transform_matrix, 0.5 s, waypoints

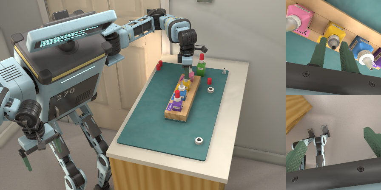R 385 -314 195, 0 0 -100, 0 -100 0, 110. L 352 488 138, 0 0 -100, 68 -74 0, 26. Base. Camera 1263 -571 1074, -61 51 -60, 68 73 -6
right matrix: 1.000 -0.001 0.004 0.385 -0.001 -1.000 0.000 -0.314 0.004 0.000 -1.000 0.195; gripper: 0.110
left matrix: 0.735 0.678 -0.005 0.352 0.678 -0.735 -0.002 0.488 -0.005 -0.002 -1.000 0.138; gripper: 0.026
base: 0.000 0.000 0.000

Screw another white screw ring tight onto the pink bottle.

left matrix: 0.735 0.678 -0.004 0.395 0.678 -0.735 -0.003 0.557 -0.005 -0.001 -1.000 0.143
